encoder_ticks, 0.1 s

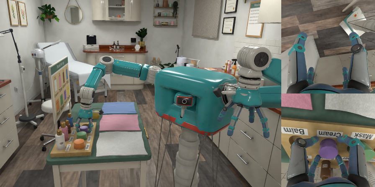R joints 91 69 -102 95 93 -63 27, 514 -365 863, 12 -7 -99, 96 28 10, 66, tips 0 -40 123, 39 0 123, 0 40 123, -39 0 123. L joints 77 94 -41 102 -69 115 -56, 373 443 1136, 0 -1 -100, 0 -100 1, 126, tips 0 73 123, 73 0 123, 0 -73 123, -73 0 123. Torso joints 399. Base. Camera 1033 704 1426, -64 -72 -29, -75 66 2
3080,2836,884,3128,3107,1337,2358,66,0,-40,123,39,0,123,0,40,123,-39,0,123,2922,3117,1583,3204,1265,3360,1410,126,0,73,123,73,0,123,0,-73,123,-73,0,123,399,0,0,2048

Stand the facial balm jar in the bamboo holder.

3080,2836,884,3128,3108,1337,2357,70,0,-42,123,41,0,124,0,42,123,-42,0,123,2922,3117,1583,3204,1265,3360,1410,126,0,73,123,73,0,123,0,-73,123,-73,0,123,399,0,0,2048
